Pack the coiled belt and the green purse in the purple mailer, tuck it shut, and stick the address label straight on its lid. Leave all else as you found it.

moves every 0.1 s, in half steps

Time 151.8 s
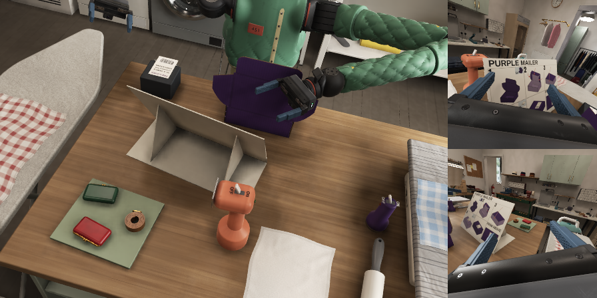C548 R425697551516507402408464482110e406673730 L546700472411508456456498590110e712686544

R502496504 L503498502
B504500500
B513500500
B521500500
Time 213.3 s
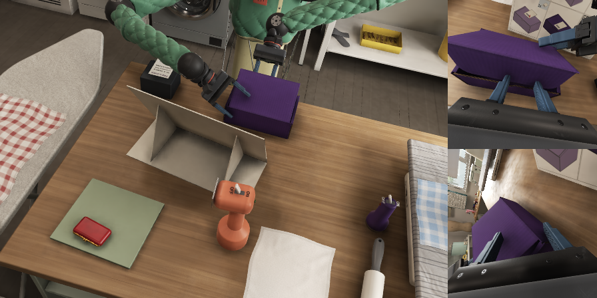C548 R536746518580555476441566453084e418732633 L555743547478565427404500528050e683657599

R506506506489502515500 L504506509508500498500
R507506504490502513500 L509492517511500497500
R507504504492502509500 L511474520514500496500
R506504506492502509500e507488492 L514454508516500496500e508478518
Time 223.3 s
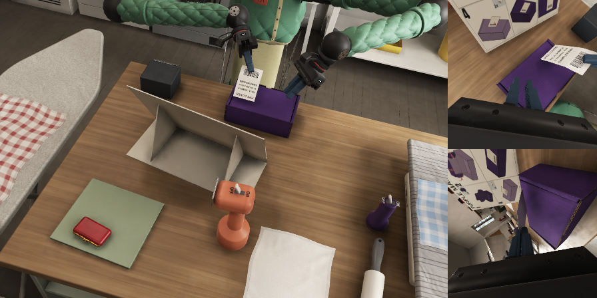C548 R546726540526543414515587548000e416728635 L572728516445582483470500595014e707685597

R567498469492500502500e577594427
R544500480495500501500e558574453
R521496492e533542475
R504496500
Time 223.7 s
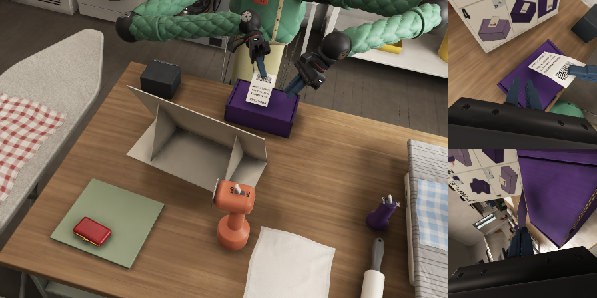C548 R554727536525541412514588545000e428742624 L572728516445582483470500595014e707685597

hold
hold
hold
hold
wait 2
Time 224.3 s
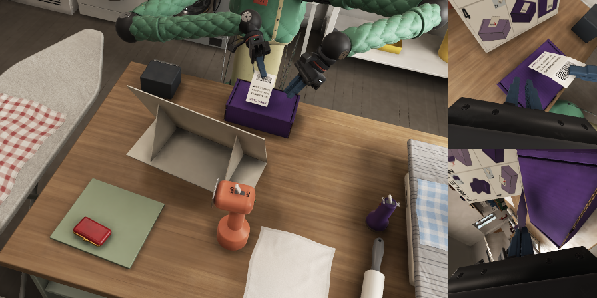C548 R554727536525541412514588545000e428742624 L572728516445582483470500595014e707685597

R496496502
hold
R498498503
hold
hold
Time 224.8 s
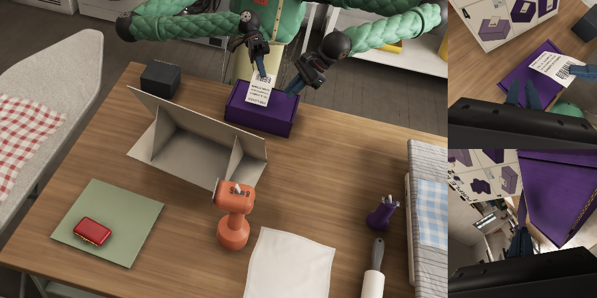C548 R554727536525541412514588545000e427743624 L572728516445582483470500595014e707685597

R499512502e510538499 L481502505
R499528502e516568500 L460506509
R501540510e519584504 L436514514
R502540520e517582507 L424518516
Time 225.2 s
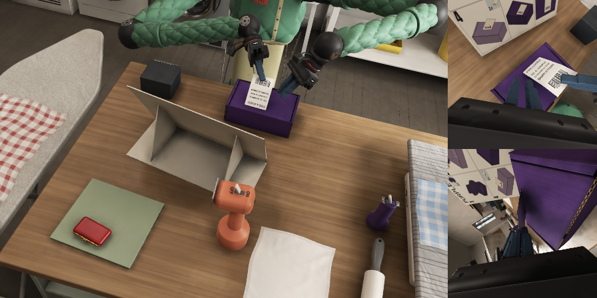C548 R554732536525541412514588545000e430753624 L565730517445582483470499595014e702684594

R503540523e510564511 L417526519
R503536518 L427534518
R503530511e506538510 L452540514
R505524507e509542508 L478546510
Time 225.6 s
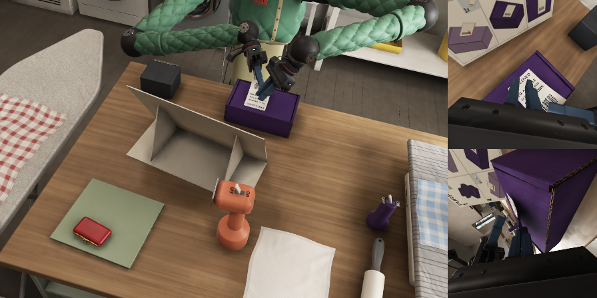C548 R555741540525541412514588545000e431764626 L550738521445582483470500595014e692684589

R504512505 L493542508
L499532506
L501516505
hold
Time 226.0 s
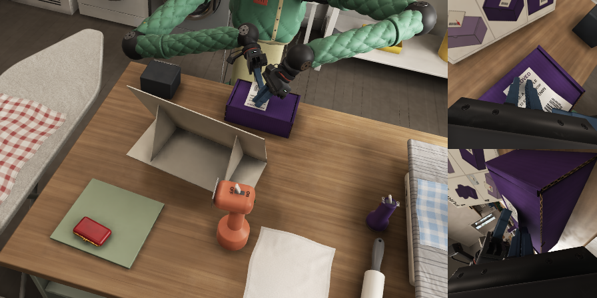C548 R555743540525541412514588545000e431766627 L549745521445582483470500595014e691687588

L501500503
hold
hold
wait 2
R502498501
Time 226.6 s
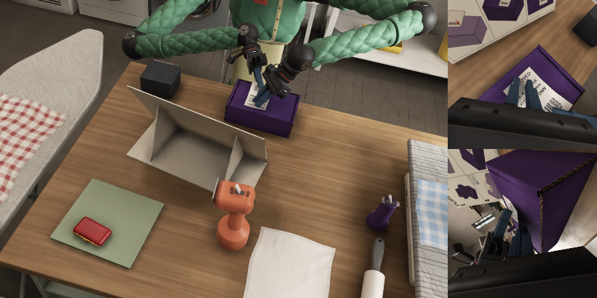C548 R555743540525541412514588545000e431766627 L549745521445582483470500595014e691687588

hold
hold
hold
L499500502
L499502502
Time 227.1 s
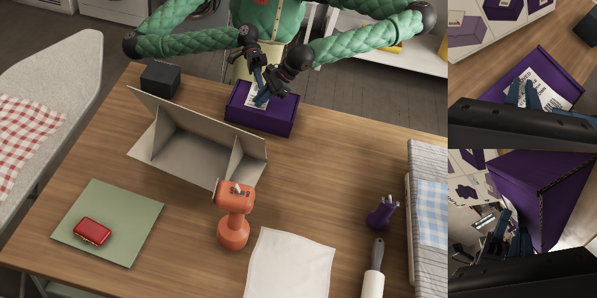C548 R555743540525541412514588545000e432767627 L549745521445582483470500595014e691687588

hold
hold
L499504502
hold
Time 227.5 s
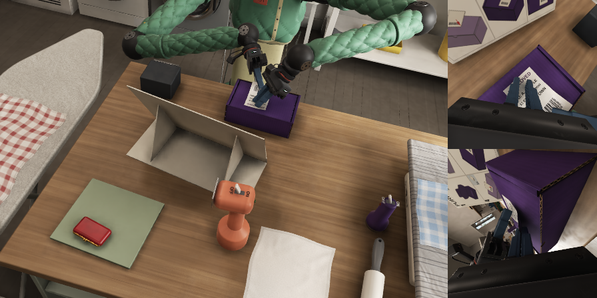C548 R555743540525541412514588545000e432767627 L549745521445582483470500595014e691687588

hold
R502496501500500500514
R500494500
R501492498
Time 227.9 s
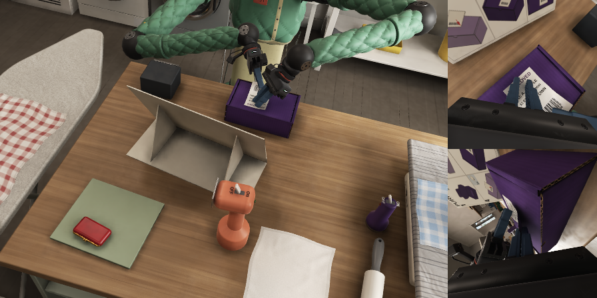C548 R555743540525541412514588545002e432766627 L549745521445582483470500595014e691687588

R501490498
R499490506
R495488516
R492486525
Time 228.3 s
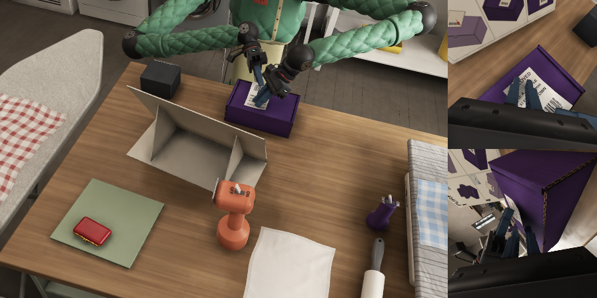C548 R555741541525541412514588545014e431766627 L549745521445582483470500595014e691687588

R491482532
R489470542e483486509
R489460547e482478508
R492470530
